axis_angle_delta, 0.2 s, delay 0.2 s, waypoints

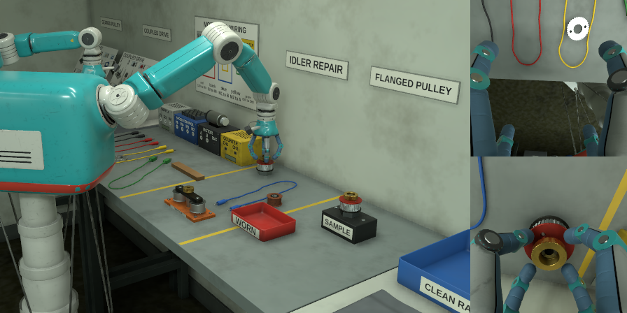R 340 -634 62, -1 -1 -100, 98 18 -1, 46, tips 0 -29 123, 30 0 123, 0 30 123, -29 0 123. L 418 -29 212, 0 0 -100, 0 -100 0, 126, tips 0 70 123, 70 0 123, 0 -70 123, -70 0 123. Base. Camera -1425 -765 649, 94 12 -32, 13 -99 1

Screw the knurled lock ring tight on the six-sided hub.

right position: 0.0 0.1 0.1; gripper: 3.3; thumb: 0.0 0.7 0.0; index: -0.6 0.0 0.0; middle: 0.0 -0.7 0.0; ring: 0.6 0.0 0.0
left position: 0.0 0.0 0.0; gripper: 9.4; thumb: 0.0 -1.4 0.0; index: -2.0 0.0 0.0; middle: 0.0 2.0 0.0; ring: 2.0 0.0 0.0
base: 0.0 0.0 0.0
